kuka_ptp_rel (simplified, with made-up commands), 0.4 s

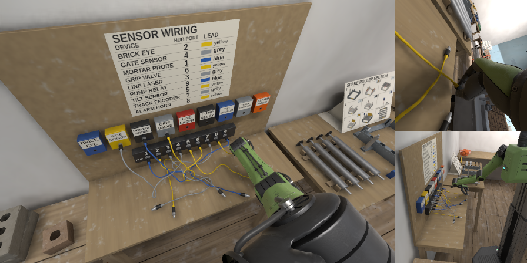R joints 17 32 48 -109 96, 279 -504 861, -43 27 -86, -61 -79 6, 3, tips 14 34 124, 16 59 126, 7 45 63, -10 43 56. Torso joints 868. Base. Head -34 46. Camera 116 -46 1625, 58 -39 -72, -56 -83 0

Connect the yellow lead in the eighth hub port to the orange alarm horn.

PTP_REL {A1 -1.18, A2 1.83, A3 3.90, A4 0.84, A5 -11.94}
GRIP(0.0)
SET_thumb({thumb_x 1.0, thumb_y 2.0, thumb_z -1.0})
SET_index({index_x 1.0, index_y -1.0, index_z -1.0})
